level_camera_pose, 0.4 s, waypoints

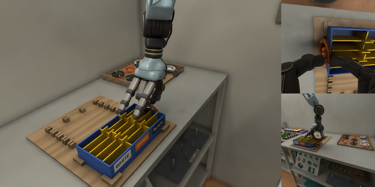R 13 396 625, -10 99 -13, -58 -17 -79, 12, tips 0 -19 158, 30 125 157, 0 16 160, -30 125 157. Base. Camera 1339, -3 49 87, 100 5 0
R503599406490599487442483421012t500500500i500500500m500500500r500500500 B500500500

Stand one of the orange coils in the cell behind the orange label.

R503600406490599487442483421012i500499501r500499500
